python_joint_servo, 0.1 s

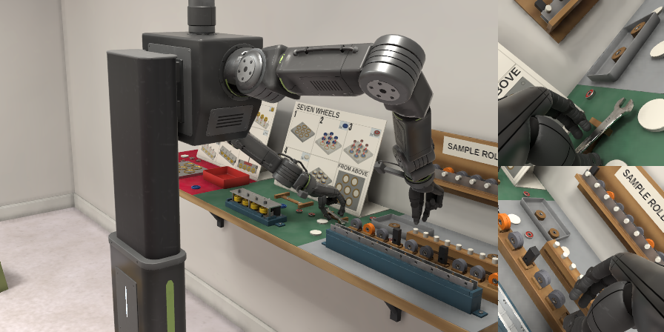R joints -20 102 -21 119 41 -16 49, 401 -380 151, 0 0 -100, 96 29 0, 16, tips 12 25 104, 20 54 105, 5 54 106, -8 33 55, -18 33 50. L joints 49 26 -98 88 -14 -47 90, 516 12 19, 31 -9 -95, -87 37 -32, 24, tips 13 -21 105, 20 -58 105, 6 -58 105, -8 -34 54, -18 -32 49. Torso joints 825. Base. Camera -706 -1219 640, 57 78 -27, 81 -59 1
right.servo_j([-0.345, 1.773, -0.364, 2.078, 0.723, -0.287, 0.858])
right.gripper.move(0.016)
right.move_thumb(0.012, 0.025, 0.104)
right.move_index(0.020, 0.054, 0.105)
right.move_middle(0.005, 0.054, 0.106)
right.move_ring(-0.008, 0.033, 0.055)
right.move_little(-0.018, 0.033, 0.050)
left.servo_j([0.857, 0.449, -1.709, 1.534, -0.239, -0.813, 1.565])
left.gripper.move(0.024)
left.move_thumb(0.013, -0.021, 0.105)
left.move_index(0.020, -0.058, 0.105)
left.move_middle(0.006, -0.058, 0.105)
left.move_ring(-0.008, -0.034, 0.054)
left.move_little(-0.018, -0.032, 0.049)
torso.move(0.825)
base.move(0.000, 0.000, 0.000)

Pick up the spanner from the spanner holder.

left.servo_j([0.867, 0.450, -1.713, 1.543, -0.214, -0.821, 1.550])
left.gripper.move(0.025)
left.move_middle(0.006, -0.057, 0.105)
left.move_ring(-0.008, -0.034, 0.055)
left.move_little(-0.017, -0.032, 0.049)
